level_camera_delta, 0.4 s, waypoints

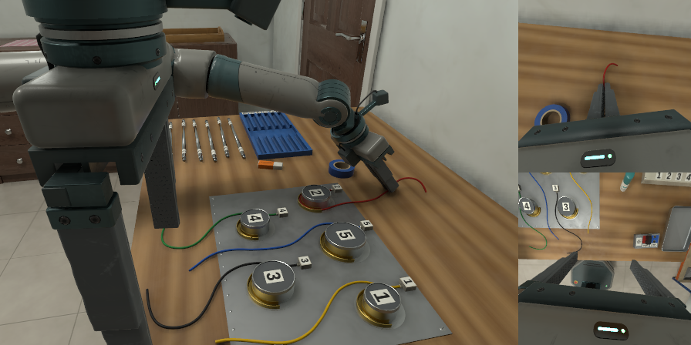R -85 208 204, 0 100 0, 7 0 -100, 128. L 297 410 661, 62 77 14, 37 -14 -92, 4. Camera 1228, 0 50 87, 100 -1 0

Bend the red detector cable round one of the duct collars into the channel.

R500500500500500500500 L506501503500500500502
